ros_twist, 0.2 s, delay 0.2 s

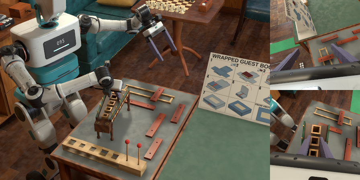R 460 47 138, -26 51 -82, 90 44 -1, 36. L 534 391 251, 61 5 -79, 9 -100 0, 128. Base. Camera 1513 -1023 1196, -54 63 -57, 76 64 -1

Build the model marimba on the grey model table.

right_twist: {linear: {x: -0.001, y: -0.002, z: 0.001}, angular: {x: 0.01, y: -0.01, z: 0.01}}
right_gripper: {position: 0.046}
left_twist: {linear: {x: 0.000, y: 0.000, z: 0.000}, angular: {x: 0.00, y: 0.00, z: 0.00}}
left_gripper: {position: 0.128}
cmd_vel: {linear: {x: 0.000, y: 0.000}, angular: {z: 0.00}}
